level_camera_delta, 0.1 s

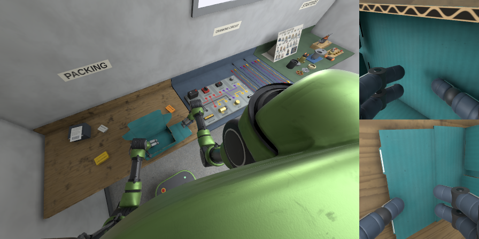R 49 873 444, -48 82 -30, -70 -57 -44, 32, tips 0 -25 145, 12 24 147, -12 24 147. L -194 889 288, 41 81 43, -74 57 -36, 30, tips 0 22 145, 12 -24 146, -12 -24 146. Base. Camera 920, 0 87 50, 100 0 0

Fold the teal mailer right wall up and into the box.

R512505499500500500501t500500500i500500500m500500500 L499506498499500500524t500524503i500500500m500500500 B500500500
